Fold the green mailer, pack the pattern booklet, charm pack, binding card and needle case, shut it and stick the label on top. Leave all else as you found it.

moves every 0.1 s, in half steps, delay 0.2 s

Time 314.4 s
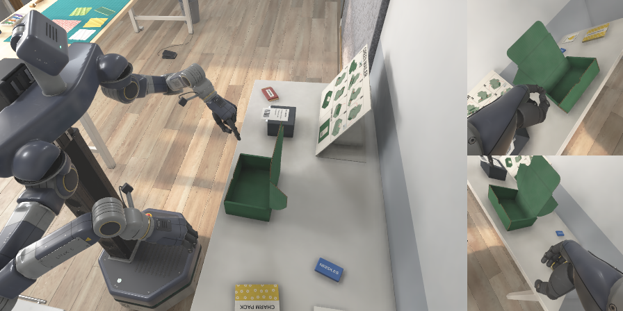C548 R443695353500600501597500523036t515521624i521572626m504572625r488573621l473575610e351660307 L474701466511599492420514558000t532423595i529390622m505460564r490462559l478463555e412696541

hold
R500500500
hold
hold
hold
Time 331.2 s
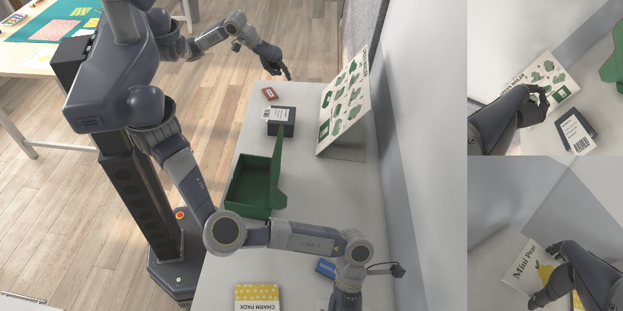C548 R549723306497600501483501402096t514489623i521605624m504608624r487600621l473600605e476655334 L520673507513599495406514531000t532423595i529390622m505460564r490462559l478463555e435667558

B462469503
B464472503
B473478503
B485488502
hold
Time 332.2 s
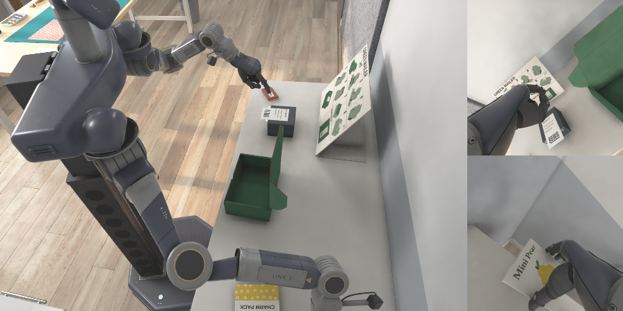C548 R533723290497600501484501401096t514490624i521606624m504608624r487600621l473600605e461655317 L500673491513599495405514529000t532423595i529390622m505460564r490462559l478463555e416667541

hold
hold
Rt499507502
hold
R478492505500494500500
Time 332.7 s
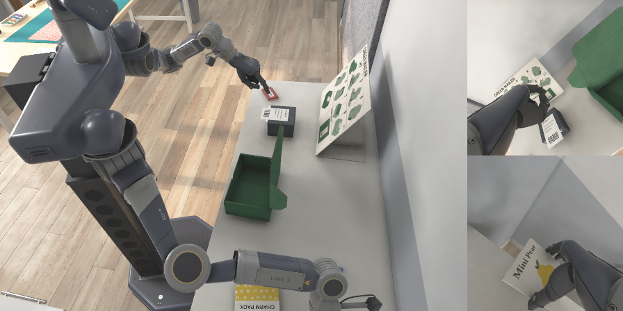C548 R532723289497600502484501401096t515490624i521606624m504608624r487600621l473600605e460655317 L500672490513599496405514530000t532423595i529390622m505460564r490462559l478463555e416667541

R446482517500486500500
R421476524500480500500
R409472530500476500500e398502456
R404470532500474500500e394494461
R404470534502472501500e394494472
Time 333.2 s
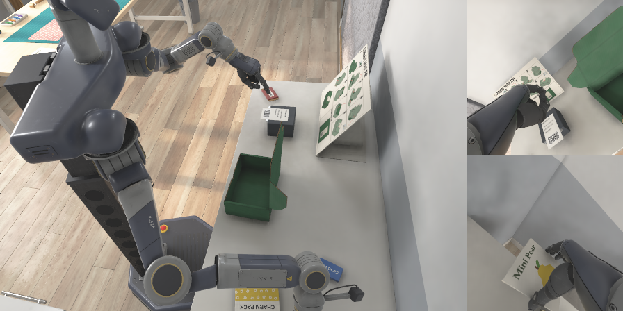C548 R520720293497600501496501400096t514490623i521605624m504608624r487600621l473600605e442656308 L499672490513599496405514530000t532423595i529390622m505460564r490462559l478463555e416667540

R408472535502472501500e397492481
R423476540499470502500e414490489
R441484544499468502500t502507502e431488494
R460492549502466501500e449490499
R473496553502466501500e463488498
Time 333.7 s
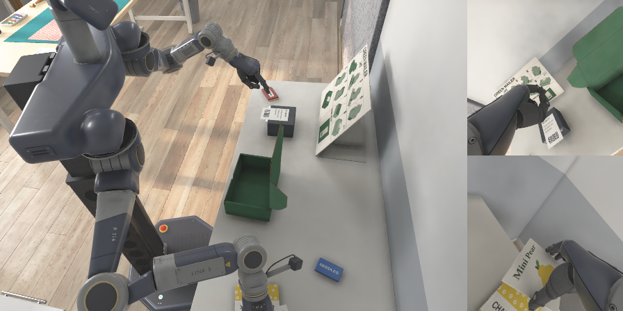C548 R496713303497600500523500403096t513490623i521605624m504608624r487600621l473600605e416654303 L499672490513599496405514530000t532423595i529390622m505460564r490462559l478463555e416667541

R479498554500466500500
R481498555500464500500
R481498557500464500500e483476495
R481498557500464500500t499507502i500493502e490466491
R481500555502464501500
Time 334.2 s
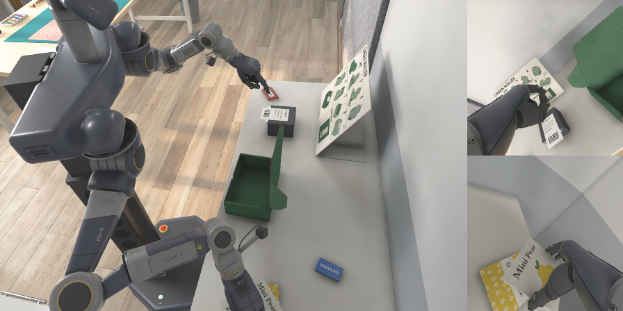C548 R490712316497600499552500414096t515490624i521605624m504608624r487600621l473600605e408652303 L500672490513599496405514530000t532423595i529390622m505460564r490462559l478463555e416667541

R483500556502464501500
R483498557500464500500
R481498557500464500500
R481500557502464501500e497480497
R481500555502466501500
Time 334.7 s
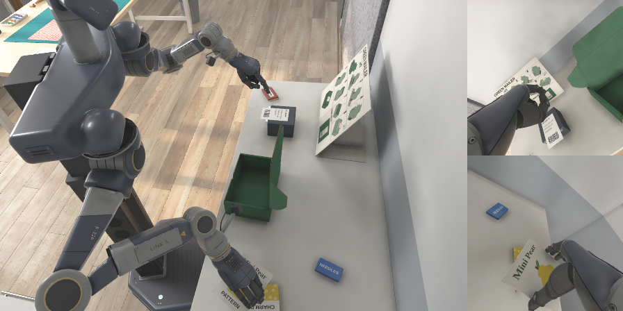C548 R486712332498600498578500437096t514489623i521605624m504608624r487600621l473600605e404646302 L499672490513599496405514530000t532423595i529390622m505460564r490462559l478463555e416667541

R481498555500464500500
R481498557500464500500
R481500555500464500500
R481500555500464500500
R481498557500464500500e520486493
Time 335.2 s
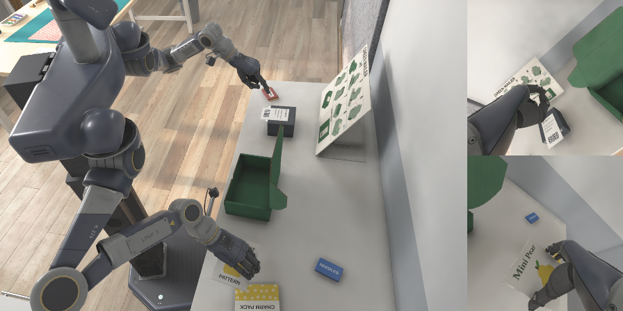C548 R481712348498600497595501468096t514489623i521605624m504608624r487600621l473600605e404642301 L499672490513599496405514530000t532423595i529390622m505460564r490462559l478463555e416667540

R483498557502464501500t502508502i499493502
R483500556502466501500
R481500555500466500500
R481498557500464500500
R481498557502464501500
